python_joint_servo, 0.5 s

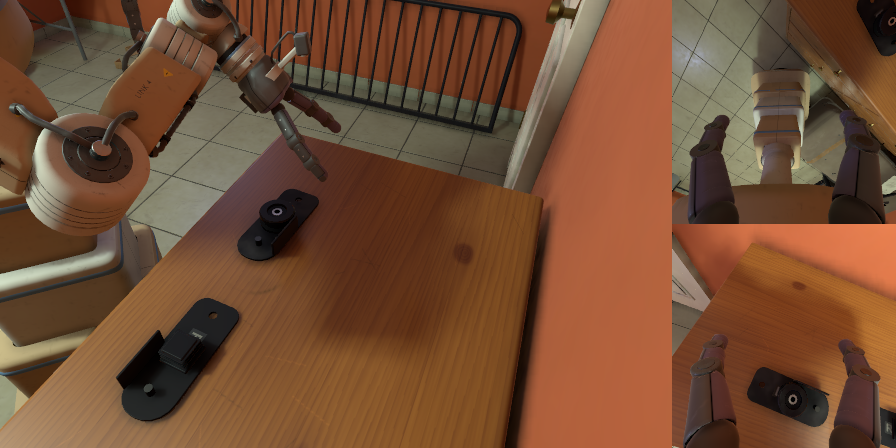R joints 43 31 -61 109 18 -106 148, 496 -292 133, 57 -42 -71, -47 -87 14, 126, tips 0 -75 146, 0 74 146. L joints 119 -16 -92 89 -80 27 -73, 282 -37 240, 0 0 -100, 0 -100 0, 126, tips 0 75 146, 0 -74 147. Torso joints 518. Camera 308 -800 509, 27 66 -70, 93 -36 1
right.servo_j([0.749, 0.536, -1.056, 1.907, 0.322, -1.855, 2.578])
right.gripper.move(0.126)
right.move_thumb(0.000, -0.075, 0.146)
right.move_index(0.000, 0.074, 0.146)
left.servo_j([2.070, -0.281, -1.605, 1.549, -1.404, 0.465, -1.280])
left.gripper.move(0.126)
left.move_thumb(0.000, 0.075, 0.146)
left.move_index(0.000, -0.074, 0.147)
torso.move(0.518)

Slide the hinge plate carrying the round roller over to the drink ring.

finish()
